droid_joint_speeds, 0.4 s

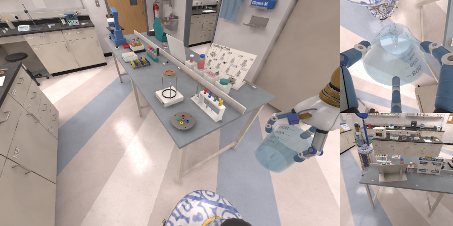R joints -7 -13 -25 99 -5 93 -18, 324 -123 361, -1 1 -100, 100 0 -1, 97, tips 0 -59 147, 48 27 147, -48 27 147. Torso joints 528. Base. Head 14 45. Camera 20 169 695, 69 17 -71, 24 -97 0

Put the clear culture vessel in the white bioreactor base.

[0.00, 0.01, -0.01, 0.00, 0.00, 0.00, -0.01, 0.42, 0.000, 0.000, 0.000, 0.000, 0.000, 0.000, 0.000, 0.000, 0.000, 0.000, -0.013, 0.105, -0.081, 0.00, 0.00]
